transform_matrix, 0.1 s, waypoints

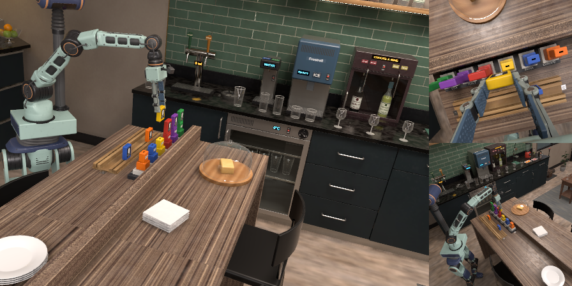R 508 411 266, 14 11 -98, 62 -78 0, 49. Base. Camera 2030 -442 842, -73 57 -39, 57 81 12
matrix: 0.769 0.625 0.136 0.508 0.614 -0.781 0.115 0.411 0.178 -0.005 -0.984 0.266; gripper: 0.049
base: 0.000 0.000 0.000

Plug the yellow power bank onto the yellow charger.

matrix: 0.764 0.629 0.143 0.532 0.619 -0.778 0.109 0.401 0.180 0.005 -0.984 0.218; gripper: 0.040
